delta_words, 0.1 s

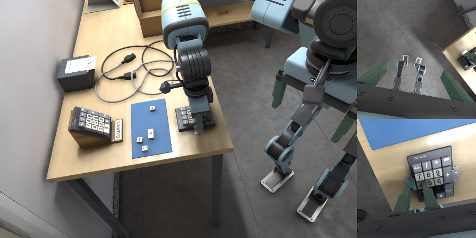R -3 616 507, 0 100 0, -13 0 99, 26. L 198 392 309, 0 100 0, -68 0 73, 110. Base. Camera 663, -8 77 64, 99 10 0

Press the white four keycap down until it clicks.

R right 1 down 7 near 5 tipaway 0 L right 0 B500500500
